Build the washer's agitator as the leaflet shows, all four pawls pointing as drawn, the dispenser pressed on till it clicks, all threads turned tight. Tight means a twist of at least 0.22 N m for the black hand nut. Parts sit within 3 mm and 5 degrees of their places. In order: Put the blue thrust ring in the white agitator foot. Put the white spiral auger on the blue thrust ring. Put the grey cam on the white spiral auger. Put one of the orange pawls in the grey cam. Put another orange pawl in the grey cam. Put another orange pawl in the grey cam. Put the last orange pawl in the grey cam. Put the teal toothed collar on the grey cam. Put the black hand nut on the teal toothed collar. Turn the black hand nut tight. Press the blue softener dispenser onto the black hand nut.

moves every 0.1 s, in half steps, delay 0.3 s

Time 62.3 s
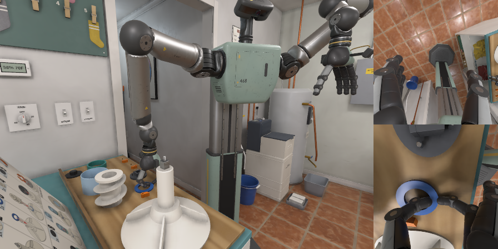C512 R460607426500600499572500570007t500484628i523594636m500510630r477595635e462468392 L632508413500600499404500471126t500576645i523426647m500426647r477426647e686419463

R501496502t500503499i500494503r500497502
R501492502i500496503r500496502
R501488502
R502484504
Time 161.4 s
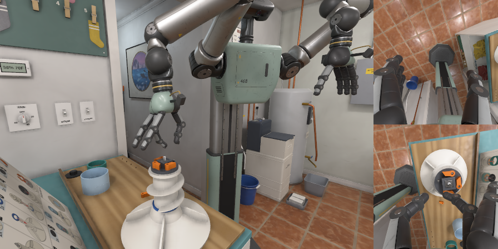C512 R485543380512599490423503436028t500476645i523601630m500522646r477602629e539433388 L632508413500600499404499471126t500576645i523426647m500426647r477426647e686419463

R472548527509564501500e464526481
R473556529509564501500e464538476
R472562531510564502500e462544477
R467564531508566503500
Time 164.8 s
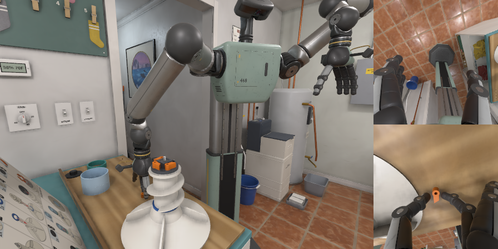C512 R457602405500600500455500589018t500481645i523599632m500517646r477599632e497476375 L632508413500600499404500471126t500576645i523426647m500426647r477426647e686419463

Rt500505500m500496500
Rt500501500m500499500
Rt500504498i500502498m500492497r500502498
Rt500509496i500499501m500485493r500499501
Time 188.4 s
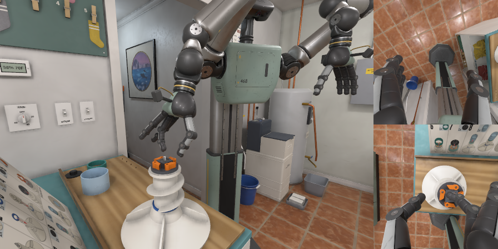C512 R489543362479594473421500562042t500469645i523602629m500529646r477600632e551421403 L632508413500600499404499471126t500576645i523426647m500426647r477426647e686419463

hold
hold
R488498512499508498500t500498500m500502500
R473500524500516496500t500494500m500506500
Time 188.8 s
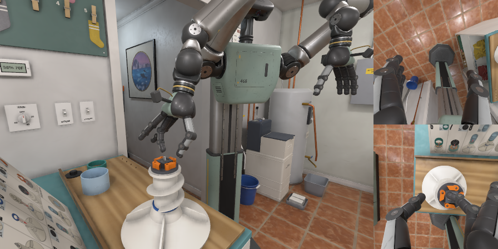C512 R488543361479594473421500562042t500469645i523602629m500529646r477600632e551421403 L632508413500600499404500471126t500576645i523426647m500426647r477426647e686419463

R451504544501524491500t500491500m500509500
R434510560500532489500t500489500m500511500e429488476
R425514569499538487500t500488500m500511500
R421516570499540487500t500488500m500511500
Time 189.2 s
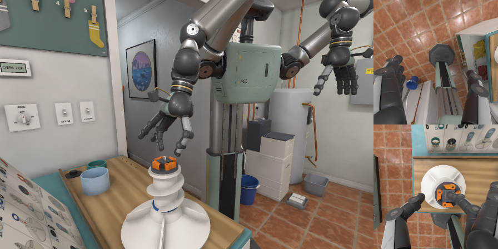C512 R486543364479594474425501566046t500468645i523602629m500531646r477600632e549421403 L632508413500600499404499471126t500576645i523426647m500426647r477426647e686419463

R424516571500538489500t500487500m500512500
R424516571501534491500t500487500m500512500e407502485
R424518573501532493500t500487500m500512500e403504491
R426518572501532493500t500488500m500511500e406510492
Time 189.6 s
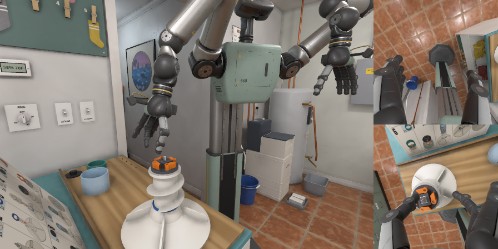C512 R471546378482596479446508584071t500455645i523602629m500544646r477600632e531418397 L632508413500600499404499471126t500576645i523426647m500426647r477426647e686419463

R426522572501532493500t500489500m500510500e406516494
R426526572501534493500m500506500e403522497
R425528570503544492500e408526502
R425528570502552490500
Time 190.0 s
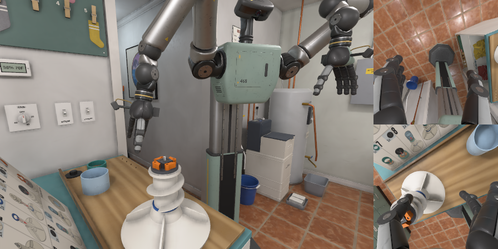C512 R455550393484597484469510595101t500441645i523602629m500559647r477600632e510419395 L632508413500600499404499471126t500576645i523426647m500426647r477426647e686419463

R429530569503556492500
R431532568504556494500
R431534568504552494500
R431536568505546496500e419538525
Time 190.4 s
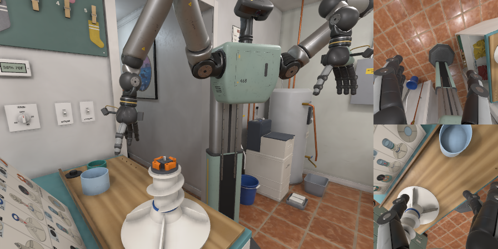C512 R439557408486599490502510599113t500434645i523602629m500565647r477600632e488424396 L632508413500600499404499471126t500576645i523426647m500426647r477426647e686419463

R429536569503544497500r500504496
R431534568504542498500
R433534567504542498500
R431534568504542500500
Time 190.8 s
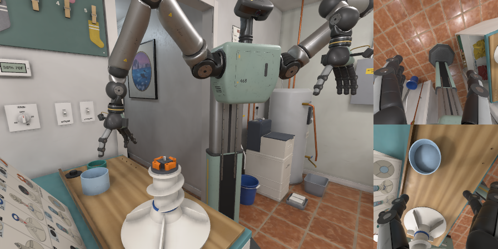C512 R424565422489599498540506591114t500433645i523602629m500565647r477600632e470432400 L632508412500600499404499471126t500576645i523426647m500426647r477426647e686419463

R432536570504542500500
R433534567504542500500
R431536568504542500500
R433534567505542502500
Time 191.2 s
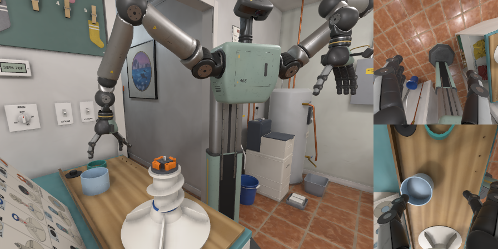C512 R409573437492600504568502574114t500433645i523602629m500565647r477600631e455442408 L632508413500600499404500471126t500576645i523426647m500426647r477426647e686419463

R432534570506544504500
R432534565506542504500
R440532560506538504500
R453528548506532504500
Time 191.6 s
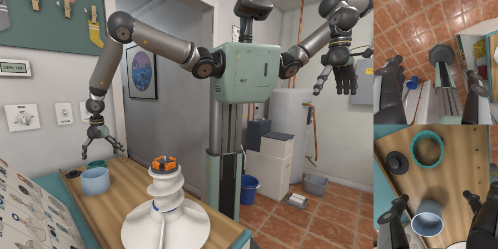C512 R394581452495599511587499549114t500433645i523602629m500565647r477600631e443454418 L632508413500600499404499471126t500576645i523426647m500426647r477426647e686419463

R470532532503520503500
R487534514
R498522505
hold
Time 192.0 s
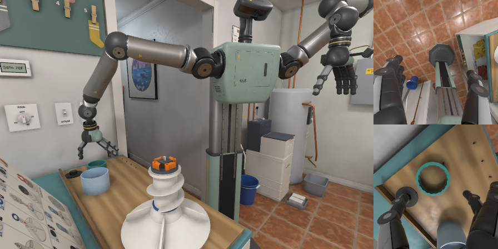C512 R381589464497599517598499522114t500433645i523602629m500565647r477600631e435466428 L632508413500600499404500471126t500576645i523426647m500426647r477426647e686419463

hold
hold
hold
R500508511t500502500m500498500r500503498
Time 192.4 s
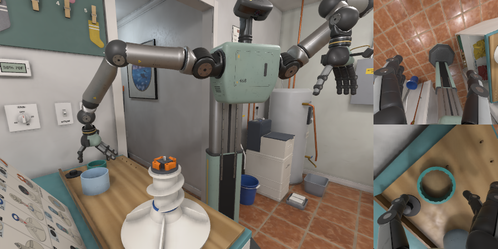C512 R379594466497598517598500519114t500433645i523602629m500565647r477600631e434471431 L632508413500600499404500471126t500576645i523426647m500426647r477426647e686419463

R501518517m500499500
R501526519t500505501i500499501m500492502r500501499
R500526515t500501500i500500499m500499500r500501499
R500526511t500501500m500499500
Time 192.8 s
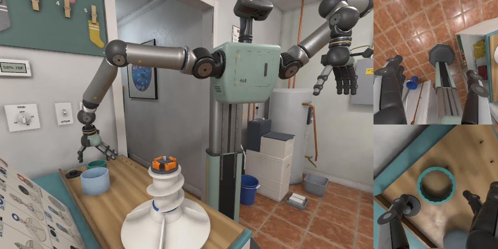C512 R379595466497598517598500519113t500433645i523602629m500564647r477601631e434471431 L632508413500600499404500471126t500576645i523426647m500426647r477426647e686419463

R500520504t500506501i500498502m500490501r500498502
R501512502t500500499i500501499m500501499r500501500
Rt500501500i500501500m500499500
Rt500499499m500505499
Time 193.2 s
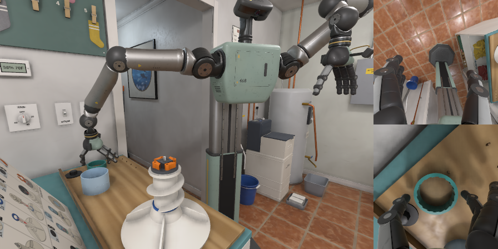C512 R379601469497598517598500519107t500436645i523601630m500561647r477602630e432476434 L632508413500600499404500471126t500576645i523426647m500426647r477426647e686419463

Rt500501499m500500499
Rt500504499m500497499
Rt500506500m500496500
Rm500495500
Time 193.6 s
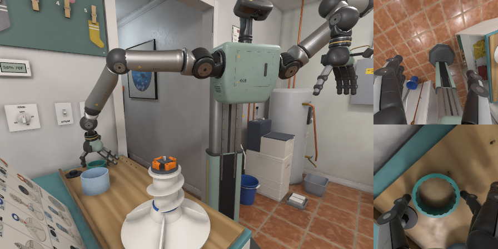C512 R379602469497598517598500519103t500438645i523603629m500559647r477602630e432477435 L632508413500600499404500471126t500576645i523426647m500426647r477426647e686419463

Rm500495500
Rt500502500m500495500
Rt500503500m500495500
Rt500503500m500499500
Rt500502500m500495500
Rt500508501i500497502m500484500r500498501
Rt500515501i500494505m500474499r500495504
Rt500518500i500494505m500473498r500493506
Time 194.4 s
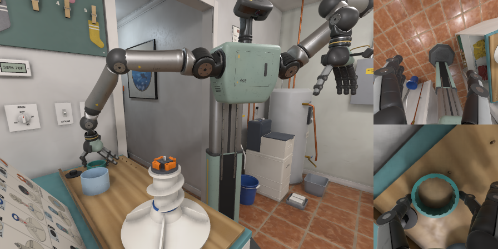C512 R379602469497598517598500519090t500444645i523603629m500552646r477602630e432477435 L632508413500600499404500471126t500576645i523426647m500426647r477426647e686419463

Rt500520500i500494505m500472497r500494504
Ri500494505r500496503
Ri500493505r500497502
Ri500493505r500495503
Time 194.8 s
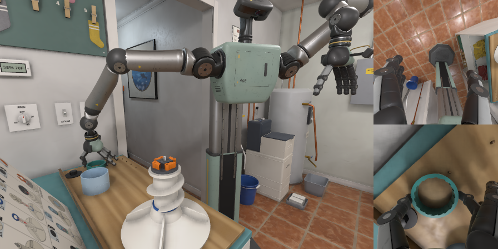C512 R379602469497598517598500519087t500445645i523597634m500549647r477594637e432477435 L632508413500600499404500471126t500576645i523426647m500426647r477426647e686419463

Rr500497502
Ri500496503r500497502
Ri500498501r500497502
Ri500499500r500498501
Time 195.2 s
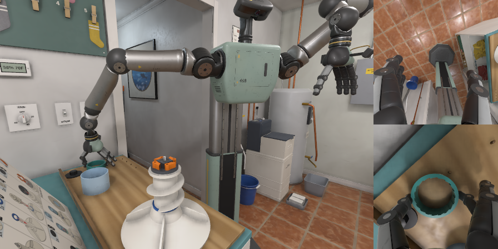C512 R379602469497598517598500519087t500445645i523589640m500549647r477588640e432477435 L632508413500600499404500471126t500576645i523426647m500426647r477426647e686419463

Ri500501499
R503498503
Rr500498501
hold
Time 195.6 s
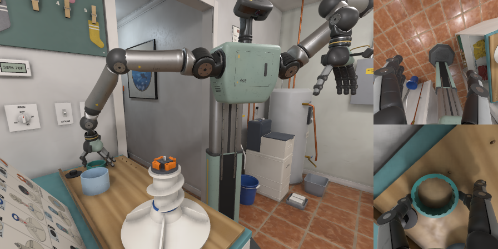C512 R379602469497598517598500519087t500445645i523584643m500549647r477586642e432477435 L632508413500600499404500471126t500576645i523426647m500426647r477426647e686419463

hold
R503480501r500498501
R504462500
R513454490500498500500
R529458477500496500500r500498501
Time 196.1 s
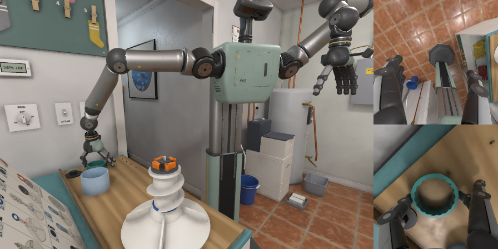C512 R379602469497598517598500519087t500445645i523584643m500549647r477584643e432477435 L632508413500600499404500471126t500576645i523426647m500426647r477426647e686419463

R548458458500494500500
R560458447500492500500
R569456436499490498500
R571456436499490498500e540430457
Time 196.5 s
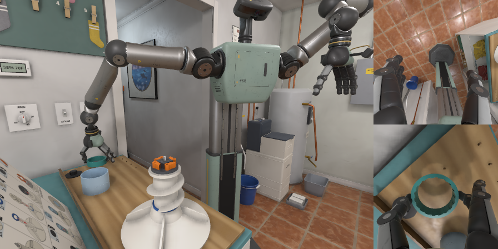C512 R382594466496598517598500520087t500445645i523584643m500549647r477582643e434469430 L632508413500600499404500471126t500576645i523426647m500426647r477426647e686419463

R570456438500490500500e545432462
R572456435500490500500
R573454437500490500500
R570456440500490500500
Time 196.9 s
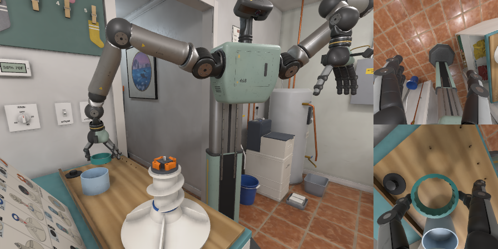C512 R396585453495598517596500527087t500445645i523584643m500549647r477581644e442454419 L632508412500600499404500471126t500576645i523426647m500426647r477426647e686419463

R571456437501490497500
R571456436501490497500
R571456436499490498500e566446477
R571456437500490500500e567448483
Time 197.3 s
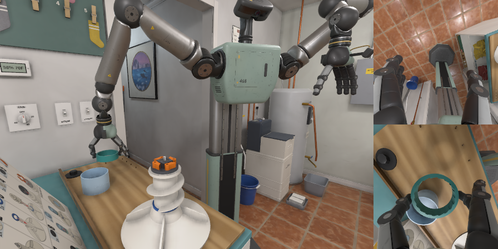C512 R411575439493598516594501535087t500445645i523584643m500549647r477581644e454440410 L632508413500600499404500471126t500576645i523426647m500426647r477426647e686419463

R571456437500490500500
R572454435499490498500
R573454437499490498500
R573456437500490500500
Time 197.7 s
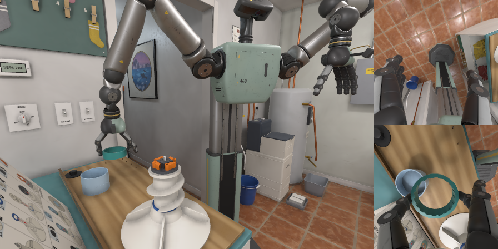C512 R426566424492598516591500542087t500445645i523584643m500549647r477581644e469429405 L632508412500600499404500471126t500576645i523426647m500426647r477426647e686419463

R571456437500490500500e574462501
R570456438499490498500e569464510
R571454437499490498500e570466512
R571454437500490500500e570472512
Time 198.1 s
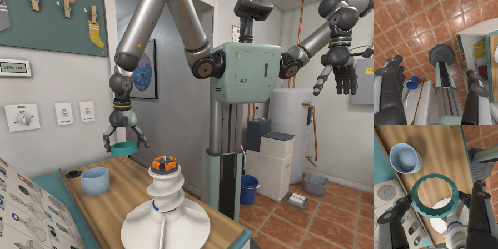C512 R442557409491598515587500549087t500445645i523584643m500549647r477581644e487419402 L632508413500600499404500471126t500576645i523426647m500426647r477426647e686419463

R573456437500488500500e572478511
R574460434499486498500e586492499
R575470431499488498500e595506488
R576482433500492500500e597522479
